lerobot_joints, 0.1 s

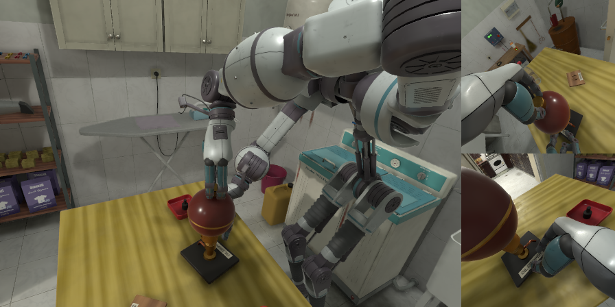R joints 44 20 -53 122 4 -79 111, 578 133 38, 16 73 -67, 84 -45 -29, 12, tips 21 35 153, 23 81 155, 9 54 93. L joints -35 147 55 118 91 -98 156, 619 184 261, -1 0 -100, -17 -99 1, 27, tips 21 -33 153, 31 -81 155, 6 -80 155. Torso joints 468. Camera 777 709 639, -31 -83 -45, -95 31 9
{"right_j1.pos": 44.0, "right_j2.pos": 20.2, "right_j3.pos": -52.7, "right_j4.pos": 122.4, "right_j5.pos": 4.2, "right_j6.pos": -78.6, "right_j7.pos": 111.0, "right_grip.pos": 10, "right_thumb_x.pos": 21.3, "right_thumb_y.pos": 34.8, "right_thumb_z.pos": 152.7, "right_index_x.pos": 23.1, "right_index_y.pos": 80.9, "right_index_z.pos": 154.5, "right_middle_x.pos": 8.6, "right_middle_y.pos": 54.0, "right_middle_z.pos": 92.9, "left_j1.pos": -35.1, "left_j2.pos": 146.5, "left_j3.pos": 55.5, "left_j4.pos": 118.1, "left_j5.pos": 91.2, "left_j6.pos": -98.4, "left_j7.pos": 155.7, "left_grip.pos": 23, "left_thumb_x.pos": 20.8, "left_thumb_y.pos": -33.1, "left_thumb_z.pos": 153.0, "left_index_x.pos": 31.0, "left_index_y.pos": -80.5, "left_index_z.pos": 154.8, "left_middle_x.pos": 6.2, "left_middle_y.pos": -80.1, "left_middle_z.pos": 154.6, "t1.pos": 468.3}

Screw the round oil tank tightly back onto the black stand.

{"right_j1.pos": 44.0, "right_j2.pos": 20.3, "right_j3.pos": -52.8, "right_j4.pos": 122.5, "right_j5.pos": 4.2, "right_j6.pos": -78.6, "right_j7.pos": 111.0, "right_grip.pos": 10, "right_thumb_x.pos": 21.2, "right_thumb_y.pos": 34.3, "right_thumb_z.pos": 152.7, "right_index_x.pos": 23.0, "right_index_y.pos": 80.7, "right_index_z.pos": 154.5, "right_middle_x.pos": 8.8, "right_middle_y.pos": 53.6, "right_middle_z.pos": 92.6, "left_j1.pos": -34.9, "left_j2.pos": 146.3, "left_j3.pos": 55.3, "left_j4.pos": 118.6, "left_j5.pos": 91.2, "left_j6.pos": -98.4, "left_j7.pos": 155.8, "left_grip.pos": 10, "left_thumb_x.pos": 27.0, "left_thumb_y.pos": -71.1, "left_thumb_z.pos": 139.0, "left_index_x.pos": 29.2, "left_index_y.pos": -52.3, "left_index_z.pos": 143.7, "left_middle_x.pos": 6.9, "left_middle_y.pos": -69.1, "left_middle_z.pos": 150.5, "t1.pos": 468.5}
